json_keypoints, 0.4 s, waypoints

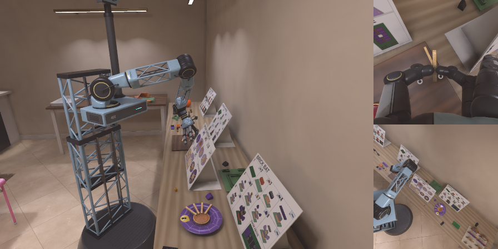R 364 547 94, 58 -8 -81, 2 -99 11, 2, tips 0 -16 158, 30 114 166, 0 10 159, -30 110 168. Base. Camera 1153 -838 792, -50 80 -34, 85 53 -2
{"arm": {"points": [294.5, 556.5, 191.0, 364.1, 558.4, 92.7, 364.6, 536.5, 95.1], "thumb": [0.0, -15.7, 157.6], "index": [30.3, 114.1, 165.9], "middle": [0.0, 9.7, 159.4], "ring": [-30.3, 110.2, 167.8]}, "base": [0.0, 0.0, 0.000]}

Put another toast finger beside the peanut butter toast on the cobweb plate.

{"arm": {"points": [315.6, 504.1, 263.5, 384.5, 497.6, 165.0, 382.2, 477.7, 166.7], "thumb": [0.0, -13.8, 156.6], "index": [30.3, 116.7, 163.8], "middle": [0.0, 8.0, 158.6], "ring": [-30.3, 109.9, 168.0]}}
